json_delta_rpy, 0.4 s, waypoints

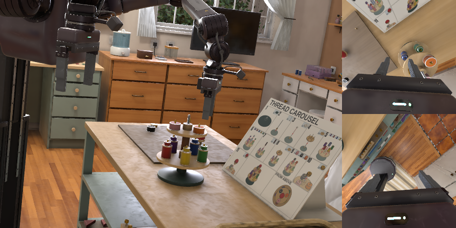R 367 -353 339, -1 0 -100, 0 -100 0, 110. L 547 205 205, 0 0 -100, 7 -100 0, 52. Base. Camera 914 -1335 542, -30 93 -22, 94 33 13

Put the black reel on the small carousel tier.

{"right": {"position": {"x": -1.3, "y": -0.1, "z": 0.2}, "rotation": {"roll": 0.1, "pitch": 0.0, "yaw": 0.0}}, "left": {"position": {"x": -96.2, "y": 108.8, "z": -43.0}, "rotation": {"roll": 0.3, "pitch": 0.1, "yaw": -9.9}}}
